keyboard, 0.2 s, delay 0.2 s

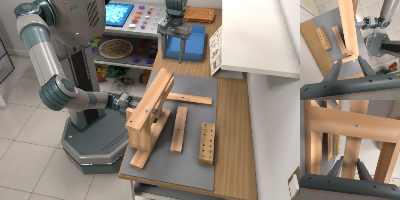R 13 869 767, 92 0 -40, 0 -100 0, 50. L 91 664 922, 0 100 0, -92 0 40, 65. Base. Camera 1818, -1 71 71, 100 1 0

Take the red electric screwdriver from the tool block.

R> a2 s6 x10 B -3 6 0.0
